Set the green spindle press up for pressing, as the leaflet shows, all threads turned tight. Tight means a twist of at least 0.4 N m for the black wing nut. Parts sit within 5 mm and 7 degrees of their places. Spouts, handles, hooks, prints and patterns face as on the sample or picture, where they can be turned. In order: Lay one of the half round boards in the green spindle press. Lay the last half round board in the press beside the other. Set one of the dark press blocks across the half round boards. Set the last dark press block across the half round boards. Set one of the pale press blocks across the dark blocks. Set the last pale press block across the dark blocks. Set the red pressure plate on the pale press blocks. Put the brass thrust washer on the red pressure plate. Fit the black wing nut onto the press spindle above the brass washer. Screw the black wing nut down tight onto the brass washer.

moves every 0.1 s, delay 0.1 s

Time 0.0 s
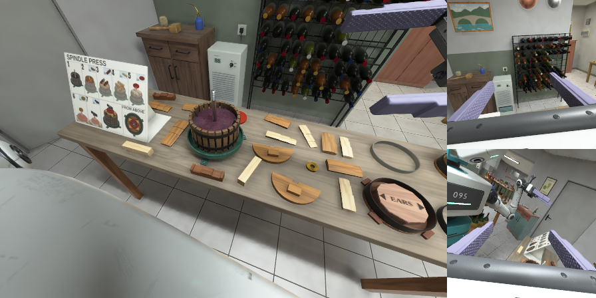C550 R541521303400507503500465594128e603567247 L435498346549507587587490452128e383566294

hold
R500497500 L500497500
R500490500e500490500 L500490500e500490500
R500482500e500482500 L500482500e501482500
R500477499e500477500 L500477499e500477500
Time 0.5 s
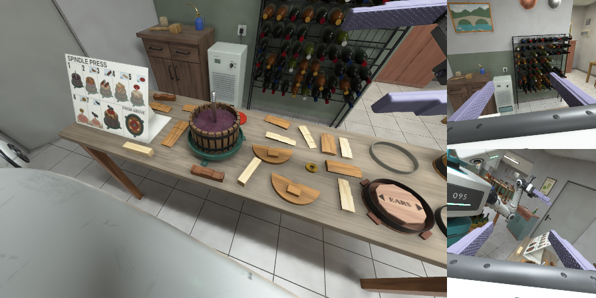C550 R541520303400507503500465594128e603568247 L435498346549507587587490452128e383567294

R500476500e500477501 L500476500e498476500
R500477500e500478501 L500478500e499477500
R500483500e500482499 L500483500e502484500
R500492500e500490498 L500491500e503493500
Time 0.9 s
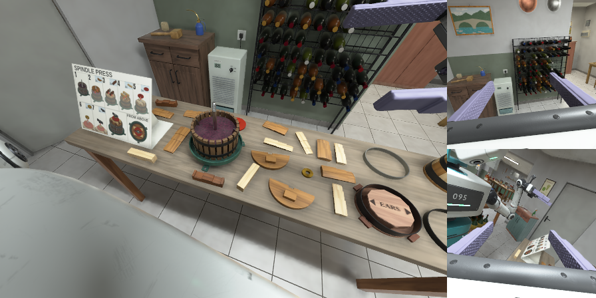C550 R541519303400507503500465594128e603567247 L435497345549507587587490452128e383566294

hold
hold
hold
hold
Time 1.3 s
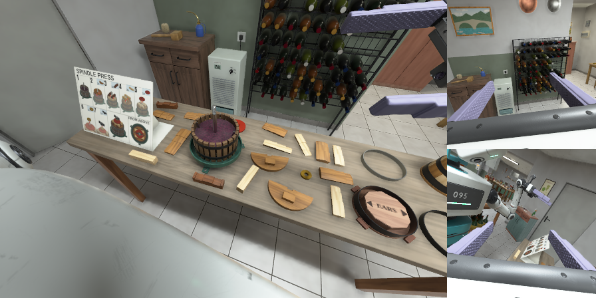C550 R541521303400507503500465594128e603567247 L435498346549507587587490452128e383566294

L500500500
L501501500
L503502501499501500500
L507503503498502501500
L511505504497502502500e501496504
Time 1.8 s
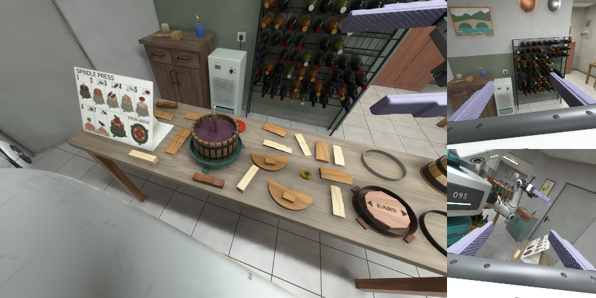C550 R541520303400507503500465594128e603567247 L435499346549507587587490451128e383566294

L515507504497502502500e503496507
L518509505496503502500e503495507
L521512506494504503500e501493506
L524515506493505504500e502492507
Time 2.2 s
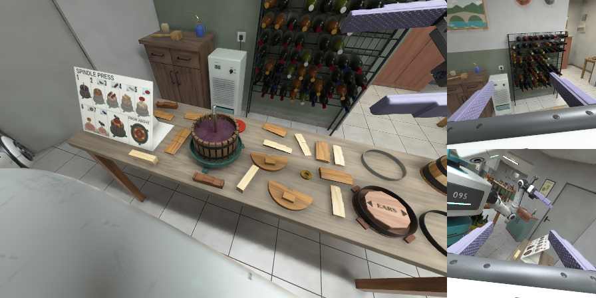C550 R541520303400507503500465594128e603567247 L442502348552514584585490449128e384564297

L526517506493505505500e503491508
L527520506493505505500e503491507
L527523506492504506500e502491507
L527525505491504507500e502489508
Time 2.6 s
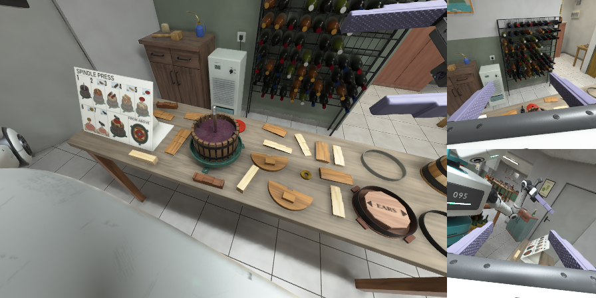C550 R541521303400507503500465594128e603567247 L453510350557526578582490444128e385561300

L526527504490504507500e502490508
L524530503490503507500e502490507
L521533502490502508500e502490506
L519534501490502508500e503490506
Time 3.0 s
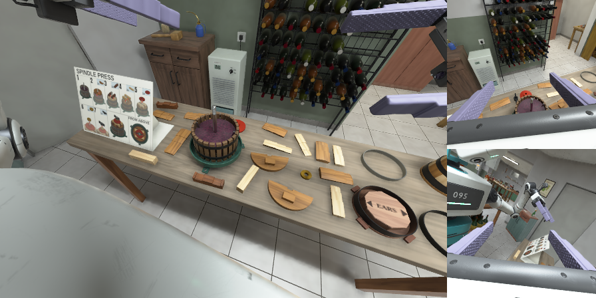C550 R541521303400507503500465594128e603567247 L465522352557544570580491441128e386555303

L516535501490501509500e502490506
L512535501491500509500e499489503
L508535500491499508500e500489502
L505535499491499508500e500491502
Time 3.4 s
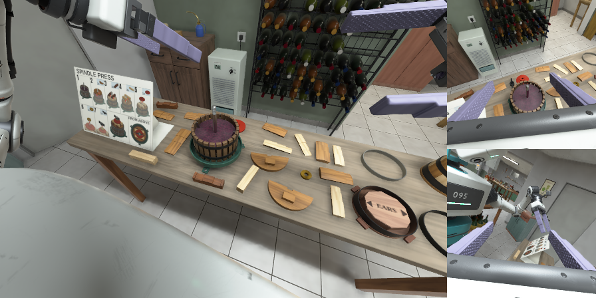C550 R541521303400507503500465594128e603567247 L472537353550561562581493441128e386551305

L502533499492499508500e500490501
L500531499492498508500e498492501
L498528498493498507500e500492501
L496526498494497506500e499494500
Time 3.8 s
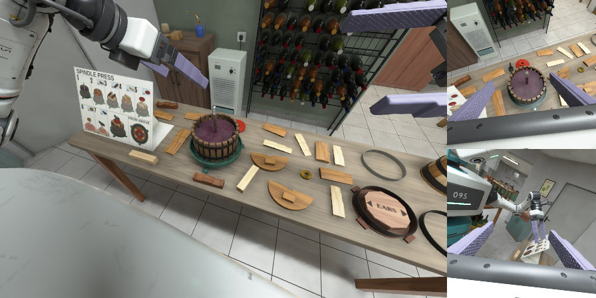C550 R541521303400507503500465594128e603567247 L473552352540574554583496444128e386547306

L495523498494497506500e498493500
L495519498495498505500e499495500
L496515498496499504500e500496500
L497512498497499503500e499499500
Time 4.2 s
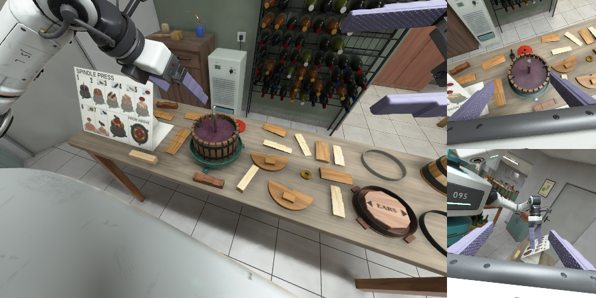C550 R541520303400507503500465594128e603567247 L471562352531581549585499448128e386544306

L497508499498499502500e500499500
Le500499500
L500501500
hold
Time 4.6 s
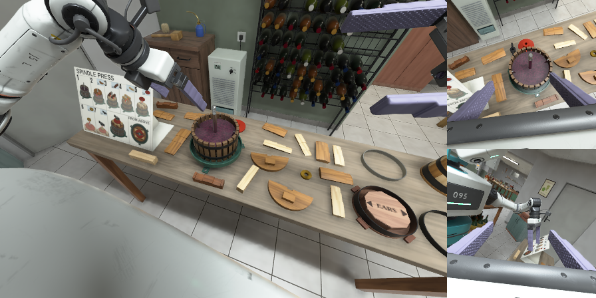C550 R541520303400507503500465594128e603567247 L470566351528584547586500449128e385543306

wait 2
R500500501
R499501503500501500500
R498502507501503499500
R497503511502505498500
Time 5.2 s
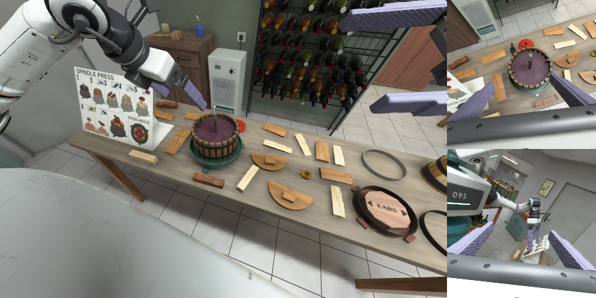C550 R541520304400507504501465594128e603567247 L470566351528584547586500449128e385543306

R497503516503507497500e504496497
R497504521503509496500e506495496
R498506525504511496500e506496496
R499507529506513495500e505497496
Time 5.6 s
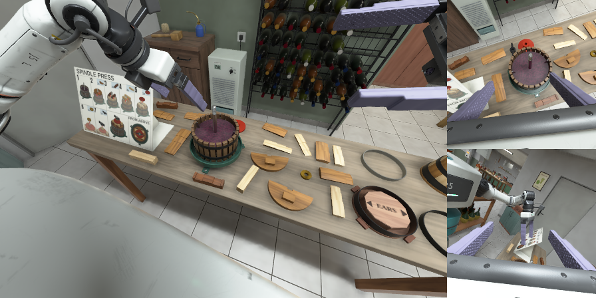C550 R540522311402511514509461592128e604566246 L470566351528584547586500449128e385543306

R501507532508514494500e506495495
R503507534510516492500e507494495
R506507536511517491500e508494494
R510506538513517490500e508494494
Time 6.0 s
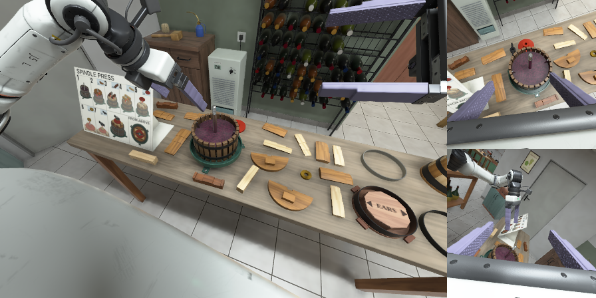C550 R540525325408517536523449583128e606564245 L470566351528584547586500449128e385543306

R514504539516518489500e508494493
R517500538519519487500e509493492
R521495536522518485500e510492490
R524490532525518484500e510492490
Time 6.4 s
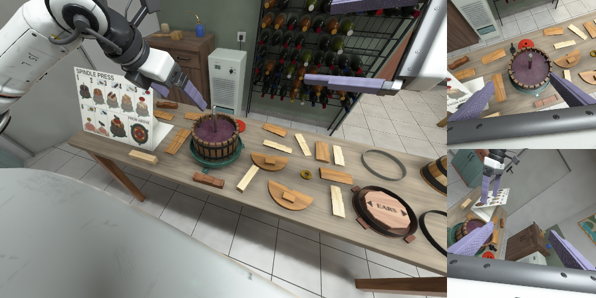C550 R546527341425520563532427560128e610561242 L470566351528584547586500449128e385543306

R526482527528518482500e510492489
R528474521531517479500e510492488
R527465512533516477500e509492489
R524458502535514476500e509493488
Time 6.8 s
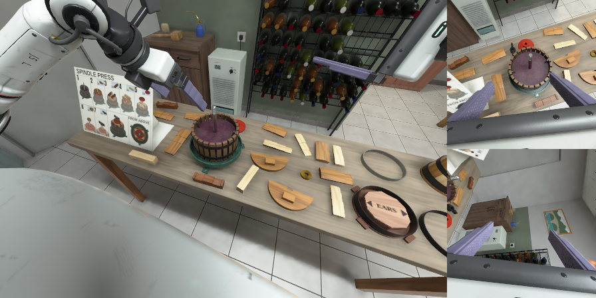C550 R557519354449505586517403516128e614557237 L470566351528584547586500449128e385543306

R520452491537513474500e509494486
R514449481537512473500e509495485
R507449471537511473500e508497485
R500452463537510471500
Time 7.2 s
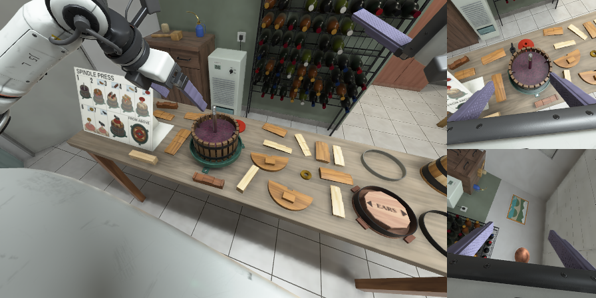C550 R566499350463473589476410463128e618554231 L470566351528584547586500449128e385543306

R492457457537509470500
R485466452536508469500
R477477450534507467500e507497483
R470488449533506465500e506497484
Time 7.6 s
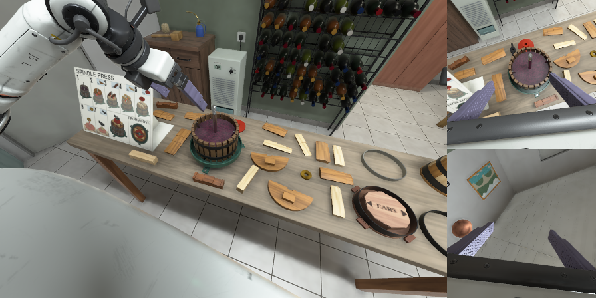C550 R563480332455447571437462432128e621553224 L470566351528584547586500449128e385543306

R465503450532504464500e505497485
R464517453530503462500e505497485
R464530458528503461500e505497484
R467542464526503460500e504496485
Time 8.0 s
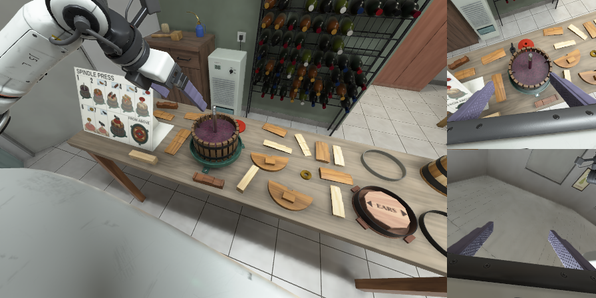C550 R548481310429450550431534436128e623552217 L470566351528584547586500449128e385543306

R473552470524502460500e504497484
R482561477521501459500e504495485
R492566483518501459500e503495486
R502569489515501459500e503495486
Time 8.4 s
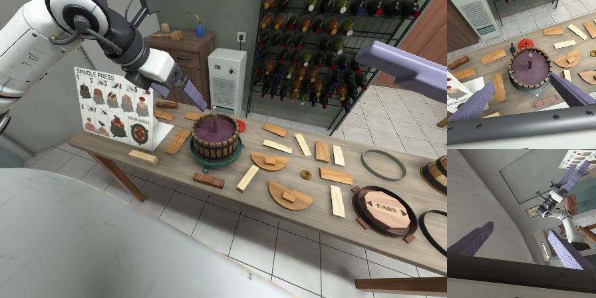C550 R536503296410485540468586461128e625550210 L470566351528584547586500449128e385543306

R512570493513502460500e502495486
R523567497510502461500e502495487
R532562499508502462500e502495488
R540556500506503463500e501496490
